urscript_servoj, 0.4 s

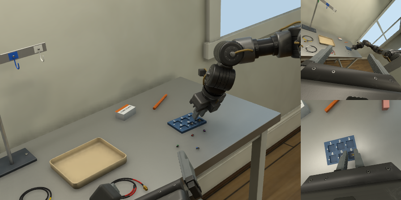R joints -48 71 39 113 -65 -42 -39, 330 -677 35, 32 -42 -85, -79 -61 0, 20. L joints 45 37 -32 132 -46 1 -76, 432 30 323, 13 -99 -7, -90 -15 40, 110. Torso joints 763. Camera 371 484 684, 10 -89 -45, -99 -7 -7
servoj([-0.8376, 1.2356, 0.6835, 1.9664, -1.1393, -0.7388, -0.6814]) # right
rq_move(209) # right
servoj([0.7826, 0.6406, -0.5528, 2.3069, -0.8102, 0.0217, -1.3285]) # left
rq_move(0) # left
set_torso([0.763])

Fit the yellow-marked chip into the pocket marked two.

servoj([-0.8365, 1.2304, 0.6780, 1.9626, -1.1271, -0.7405, -0.6942]) # right
